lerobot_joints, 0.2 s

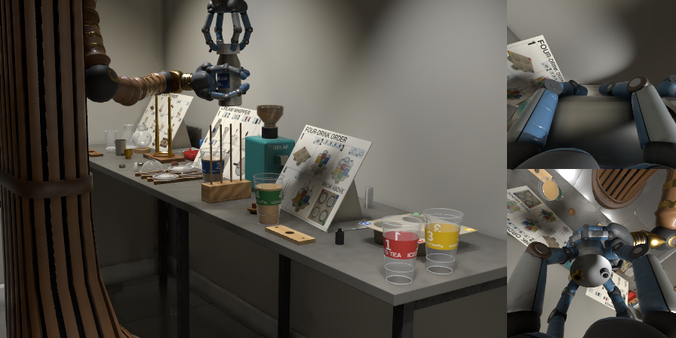R joints 22 90 -83 116 92 -96 11, 531 39 536, 1 0 -100, 12 99 0, 70, tips 0 -46 178, 45 0 178, 0 43 178, -45 0 178. L joints 77 -46 -47 127 60 -86 137, 572 -4 419, 71 -71 3, 49 52 70, 39, tips 0 33 175, 25 2 173, -3 -26 173, -25 -2 172. Torso joints 551. Base. Camera -735 -2091 604, 53 83 -19, 84 -54 1
{"right_j1.pos": 22.2, "right_j2.pos": 90.1, "right_j3.pos": -83.0, "right_j4.pos": 116.0, "right_j5.pos": 92.4, "right_j6.pos": -96.2, "right_j7.pos": 11.0, "right_grip.pos": 36, "right_thumb_x.pos": 0.0, "right_thumb_y.pos": -46.5, "right_thumb_z.pos": 178.1, "right_index_x.pos": 44.9, "right_index_y.pos": -0.4, "right_index_z.pos": 178.1, "right_middle_x.pos": 0.3, "right_middle_y.pos": 43.5, "right_middle_z.pos": 177.6, "right_ring_x.pos": -45.3, "right_ring_y.pos": 0.2, "right_ring_z.pos": 178.1, "left_j1.pos": 76.7, "left_j2.pos": -45.6, "left_j3.pos": -47.1, "left_j4.pos": 126.8, "left_j5.pos": 60.2, "left_j6.pos": -85.7, "left_j7.pos": 136.7, "left_grip.pos": 20, "left_thumb_x.pos": 0.0, "left_thumb_y.pos": 32.6, "left_thumb_z.pos": 174.5, "left_index_x.pos": 25.1, "left_index_y.pos": 1.7, "left_index_z.pos": 172.9, "left_middle_x.pos": -3.0, "left_middle_y.pos": -26.3, "left_middle_z.pos": 172.5, "left_ring_x.pos": -25.4, "left_ring_y.pos": -2.4, "left_ring_z.pos": 172.3, "t1.pos": 550.6, "forward.pos": 0.0, "left.pos": 0.0, "turn_left.pos": 0.0}

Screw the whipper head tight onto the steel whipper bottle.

{"right_j1.pos": 22.3, "right_j2.pos": 90.2, "right_j3.pos": -83.1, "right_j4.pos": 115.8, "right_j5.pos": 92.8, "right_j6.pos": -95.9, "right_j7.pos": 33.7, "right_grip.pos": 28, "right_thumb_x.pos": 0.0, "right_thumb_y.pos": -21.2, "right_thumb_z.pos": 167.8, "right_index_x.pos": 8.3, "right_index_y.pos": -0.2, "right_index_z.pos": 160.7, "right_middle_x.pos": -0.2, "right_middle_y.pos": 7.7, "right_middle_z.pos": 160.4, "right_ring_x.pos": -7.8, "right_ring_y.pos": -0.1, "right_ring_z.pos": 160.7, "left_j1.pos": 76.7, "left_j2.pos": -45.5, "left_j3.pos": -47.3, "left_j4.pos": 127.0, "left_j5.pos": 59.7, "left_j6.pos": -85.7, "left_j7.pos": 137.0, "left_grip.pos": 12, "left_thumb_x.pos": -1.0, "left_thumb_y.pos": 7.1, "left_thumb_z.pos": 160.9, "left_index_x.pos": 7.9, "left_index_y.pos": -15.6, "left_index_z.pos": 164.7, "left_middle_x.pos": 17.0, "left_middle_y.pos": -8.0, "left_middle_z.pos": 163.6, "left_ring_x.pos": -10.0, "left_ring_y.pos": 17.6, "left_ring_z.pos": 164.9, "t1.pos": 550.9, "forward.pos": -0.1, "left.pos": 0.1, "turn_left.pos": 0.0}
